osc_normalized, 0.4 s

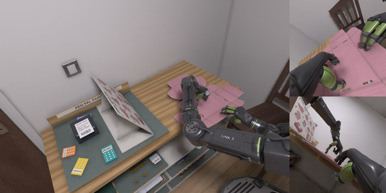R 413 4 3, 83 20 -52, 49 15 86, 30, tips 15 25 124, 24 70 125, 6 70 125, -10 40 66, -21 39 59. L 557 51 33, 0 0 -100, -13 99 0, 62, tips 15 -8 124, 23 -85 125, 6 -85 125, -10 -40 66, -22 -39 59. Base. Camera 29 669 785, 68 -32 -66, -51 -85 -12

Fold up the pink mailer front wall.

[0.008, -0.064, -0.004, 0.000, 0.000, 0.000, 0.36, 0.000, 0.000, 0.000, 0.000, 0.000, 0.000, 0.000, 0.000, 0.000, 0.000, 0.000, 0.000, 0.000, 0.000, 0.000, -0.047, 0.027, -0.008, -0.001, -0.001, -0.036, -0.30, 0.000, 0.000, 0.000, 0.000, 0.000, 0.000, 0.000, 0.000, 0.000, 0.000, 0.000, 0.000, 0.000, 0.000, 0.000, 0.000, 0.000, 0.000]
